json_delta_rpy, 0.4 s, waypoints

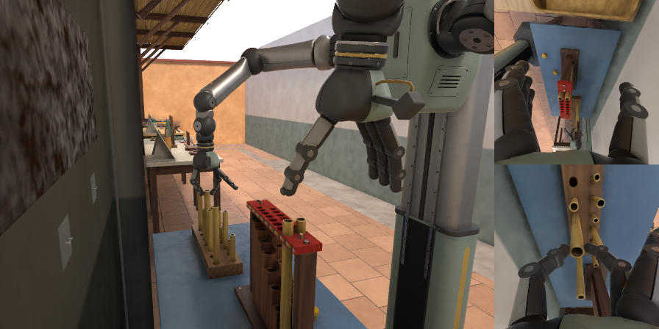R 519 -383 247, -1 1 -100, -100 0 1, 19, tips 0 -19 145, 23 101 131, 0 18 147, -23 101 130. L 475 355 461, -1 -17 -99, 100 -1 -1, 126, tips 0 76 145, 23 -74 147, 0 -74 147, -23 -74 147. Base. Camera 728 721 567, -30 -93 -20, -95 31 0

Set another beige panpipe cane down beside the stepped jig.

{"right": {"position": {"x": 0.8, "y": -0.4, "z": 40.3}, "grip": 0.02, "thumb": {"thumb_x": 0.0, "thumb_y": 5.9, "thumb_z": -2.2}, "index": {"index_x": 0.0, "index_y": -7.3, "index_z": 6.1}, "middle": {"middle_x": 0.0, "middle_y": -8.7, "middle_z": -3.1}, "ring": {"ring_x": 0.0, "ring_y": -8.3, "ring_z": 6.9}}, "left": {"position": {"x": 0.4, "y": -0.1, "z": -0.2}}, "base": {"forward": 0.0, "left": -0.1, "turn_left": 0.0}}
